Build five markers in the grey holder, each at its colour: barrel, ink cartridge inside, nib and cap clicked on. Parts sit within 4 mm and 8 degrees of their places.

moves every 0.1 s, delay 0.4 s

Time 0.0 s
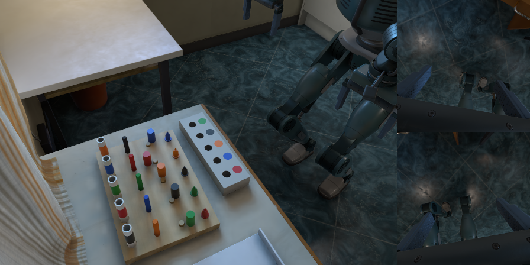C547 R546627486500600499439500580110e529583558 L596636392499600500440500580110e669593374

hold
B503500497
B511500489
B523501477
B535501465
B545501455
B553500447
B559500441
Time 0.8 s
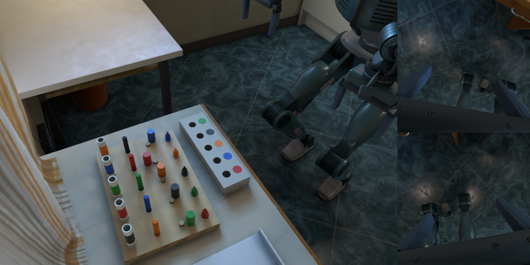C547 R542626486500600499442500581110e527583559 L589636391499600500443500582110e661593371

B564499435
B567499432
B568499432
B566499434
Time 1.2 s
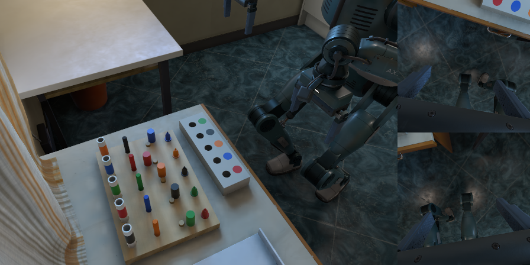C547 R523626490500600499455500589110e519583564 L555636388499600500456500590110e624593358

B561500438
B557500442
B549500450
B541500458
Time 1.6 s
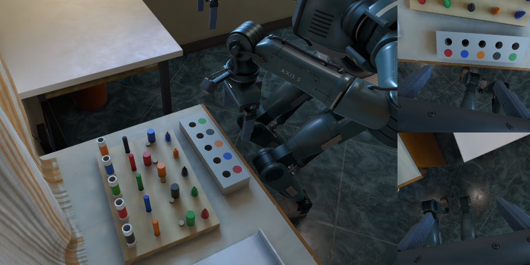C547 R498627499500600500474500596110e510583572 L510636393500600500474500597110e571593350

B530500469
B519501481
hold
hold
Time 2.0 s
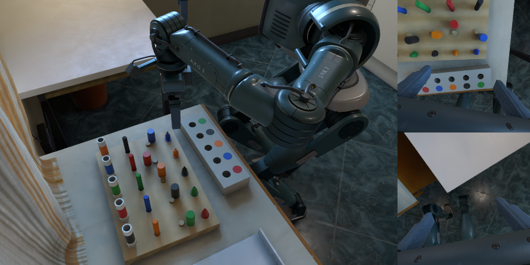C547 R481627509500600500489500599110e505583580 L477636403500600500490500599110e530593351

hold
hold
hold
hold
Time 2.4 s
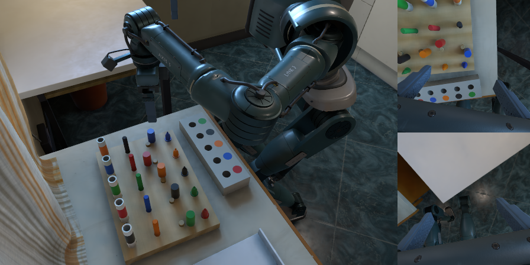C547 R478627512500600500492500600110e503583582 L470636405500600500493500600110e521593352

hold
L494501498500498500460
L487503495500496500460
L476507490500493500460
L466509485500490500460
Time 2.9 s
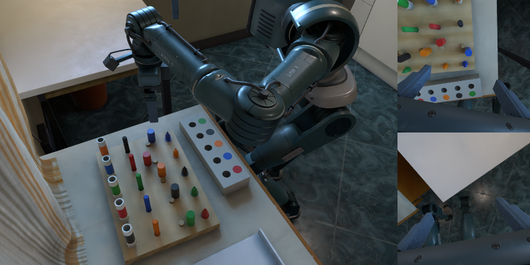C547 R478627512500600500492500600110e504583582 L470636406499600500493500600110e522593351

L460511483500488500460
L458512483499488501460
L458513483499488501460
L459515482499488501468e482503518
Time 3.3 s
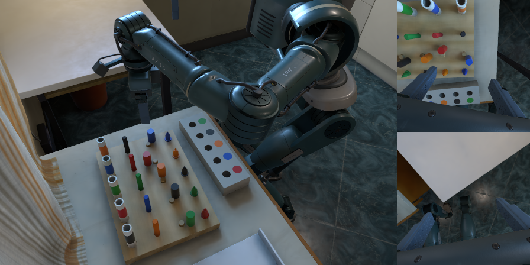C547 R478627512499600500492500600110e503583582 L460638401500600501483499599082e518594354

L466515485500489501500e485502516
L474513489500492501500
L483512493499495501500
L491510497
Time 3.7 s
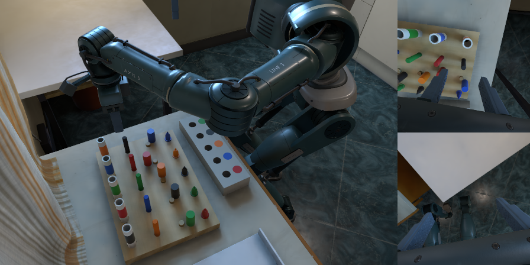C547 R478627512499600500492500600110e503583582 L443644394500600500466500594046e510596361

hold
hold
L500500500
hold
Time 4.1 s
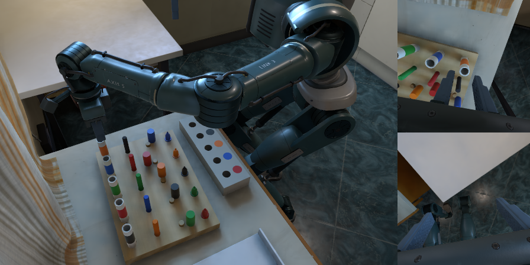C547 R478627512500600500492500600110e503583582 L435649391499600500458500591032e506598366

L500501500
L500508500501499499500
L501516500
L501521501501500499500
L500519501
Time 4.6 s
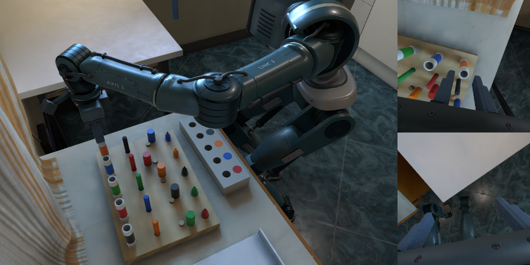C547 R478627512500600500492500600110e503583582 L435650391499600500458500591032e506598366

L500515500
L500510500
L500505500
hold
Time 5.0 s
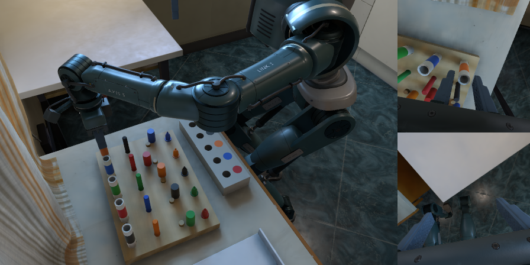C547 R478627512500600500492500600110e503583582 L435657391500600501457499590032e506601366

hold
L500500500500500500484
hold
hold
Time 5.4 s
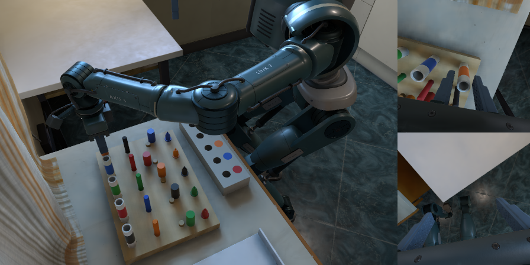C547 R478627512500600500492500600110e503583582 L435660391500600501457499590032e506603366

hold
hold
hold
L500492500
L500483500
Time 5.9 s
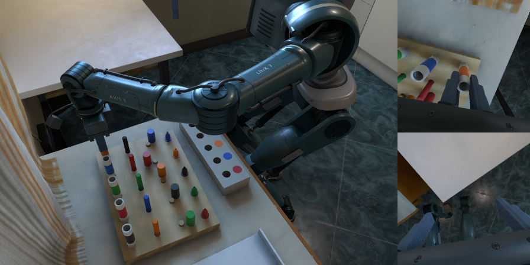C547 R478627512500600500492500600110e503583582 L435660391500600501457499590019e506603366

L501469500
Re500500499 L504460501e503480496
L515457502
L529463503
L541476503
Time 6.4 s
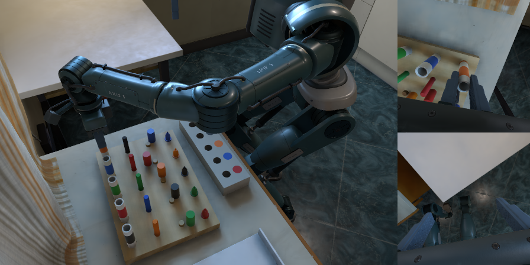C547 R478627512500600500492500600110e503583582 L435653391500600501457499590019e506600366

L548490504
L552497505
L553500506e533501475
L553501506501500499500e533499478
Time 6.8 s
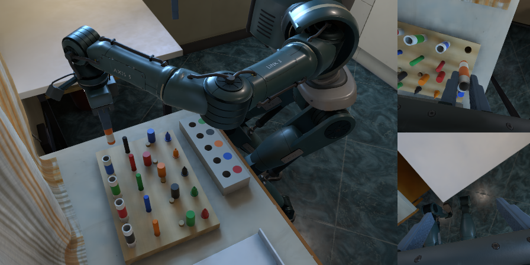C547 R478627512500600500492500600110e503583582 L446638392500600500458499591019e513594359

L552502506
L552504505
L553506505
L552509505
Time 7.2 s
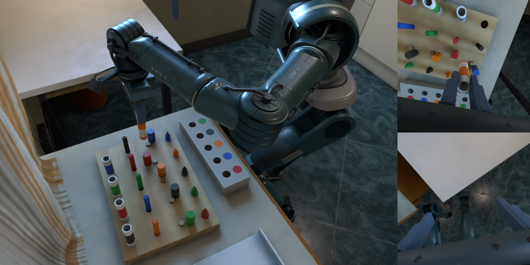C547 R478627512500600500492500600110e504583582 L468637394499600500458499591019e527594348

L550511506
L542514505
L532516504
L521515502
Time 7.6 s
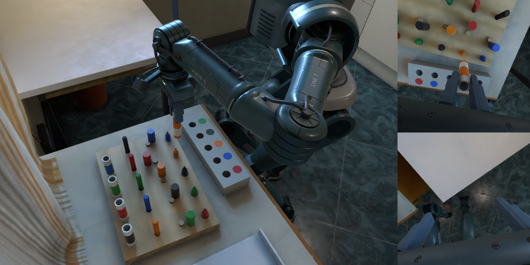C547 R478627512500600500492500600110e504583582 L490639396499600500457500591019e541596341

L511511501
L504506500
hold
hold
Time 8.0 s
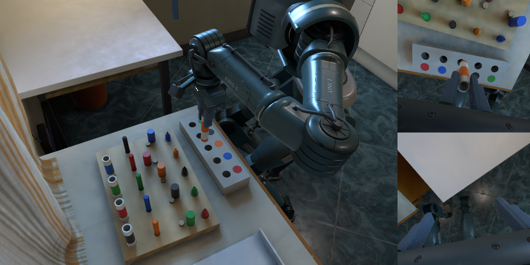C547 R478627512500600500492500600110e504583582 L504645398499600500457500590019e550598339

hold
L499506499
L499512498
L500514498
L500514500
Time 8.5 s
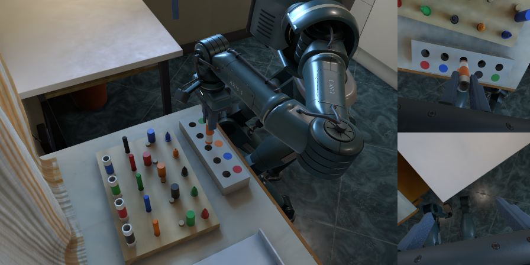C547 R478627512500600500492500600110e504583582 L505647398500600500457500590019e551598338

L500517500
L500519500
L500516500
L500510500
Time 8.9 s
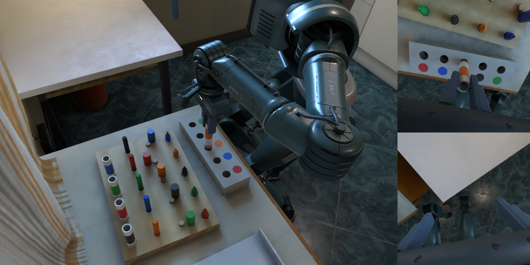C547 R478627512500600500492500600110e503583582 L505652397500600500457500591019e552600338

L500504500
hold
hold
L500500500500500500509
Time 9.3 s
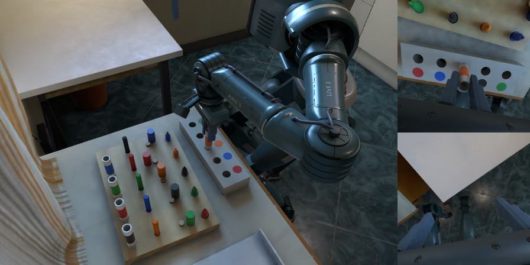C547 R478627512500600500492500600110e504583582 L505659397500600500457500590019e552601338

hold
hold
hold
hold
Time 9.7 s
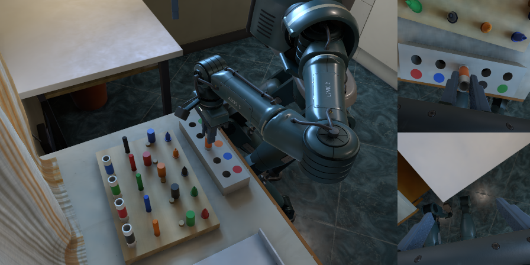C547 R478627512500600500492500600110e504583582 L505659397500600500457500590020e552601338

hold
L500492500
L500484500
L498479499
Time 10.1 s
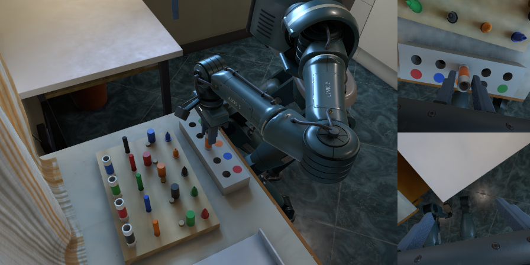C547 R478627512500600500492500600110e504583582 L505659397500600500457500590028e552601338

L494479496500500500504
L482485489
Re500500500 L469492481e492495502
L460496474
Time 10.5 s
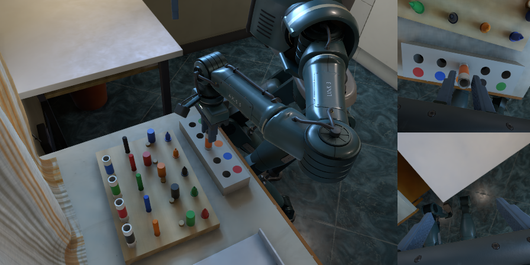C547 R478627512500600500492500600110e504583582 L505655397500600500457500591028e552600338

L455497471
L454499470
L454500470
L454501470
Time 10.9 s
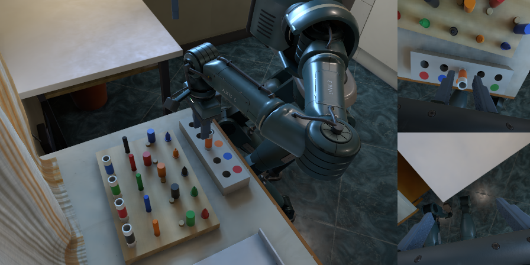C547 R478627512500600500492500600110e504583582 L496649392500600501457499591032e549598339

L454501470
L454501470e474497512
L455502471e471496514
L459502474
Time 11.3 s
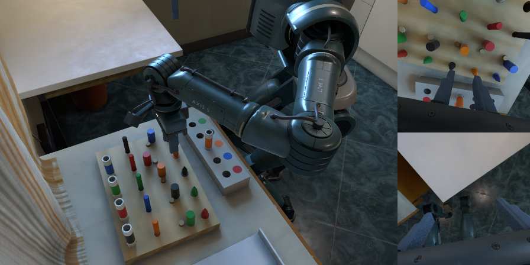C547 R478627512499600500492500600110e504583582 L476648379500600501457499590032e540599342

L466503478499500501500
L477503485
L486503491
L493502496
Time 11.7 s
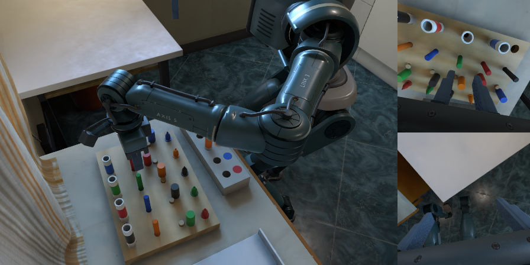C547 R478627512499600500492500600110e504583582 L457649366501600502457499590032e528598347

hold
hold
L500500500
L500501500
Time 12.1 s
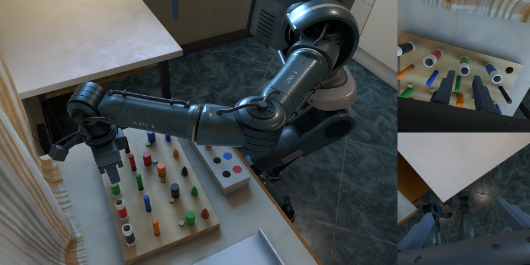C547 R478627512499600500492500600110e504582582 L448650361500600501457499590032e523598350

L500508500
L500516500
L500519500
L500518500
L500514500
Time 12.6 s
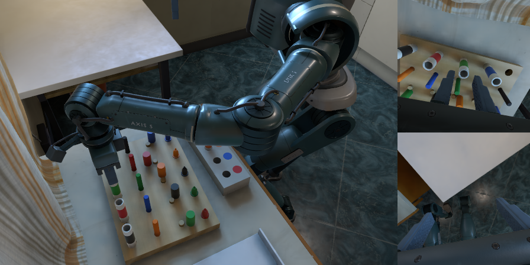C547 R478627512500600500492500600110e504582582 L448650361500600501457499590032e523599350

L500510500
L500505500
hold
hold
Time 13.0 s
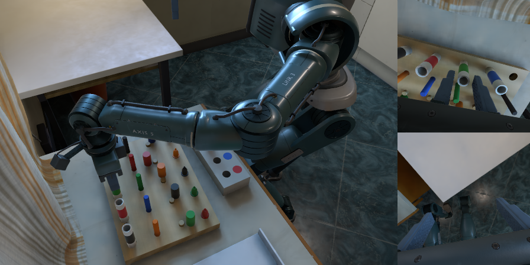C547 R478627512500600500492500600110e504582582 L448658361500600501457499590032e523602350

L500500500500500500484
hold
hold
hold
hold
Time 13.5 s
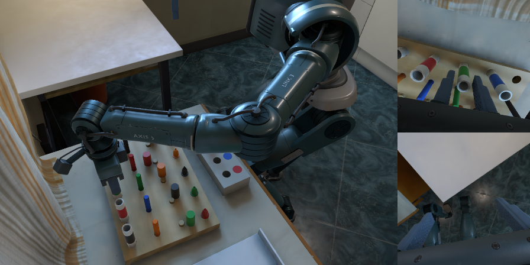C547 R478627512500600500492500600110e504582582 L448660361500600501457499590032e523602350

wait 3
L500492500
L500483500
L500474501
L503470504
